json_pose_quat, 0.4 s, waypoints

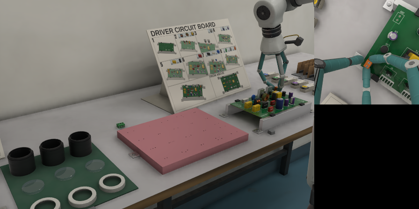R 231 -761 58, -16 -25 -95, 40 87 -30, 12, tips 0 -12 200, 11 6 200, -11 6 200. Base. Camera 47 425 457, 46 -80 -38, -87 -50 0
{"arm": {"position": [0.231, -0.761, 0.058], "rotation": [0.051, -0.216, -0.965, 0.142], "gripper": 0.012, "thumb": [0.000, -0.012, 0.200], "index": [0.011, 0.006, 0.200], "middle": [-0.011, 0.006, 0.200]}, "base": [0.000, 0.000, 0.000]}

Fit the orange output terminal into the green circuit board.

{"arm": {"position": [0.230, -0.760, 0.055], "rotation": [0.049, -0.216, -0.965, 0.140], "gripper": 0.016, "index": [-0.015, 0.002, 0.191], "middle": [0.015, 0.003, 0.190]}}
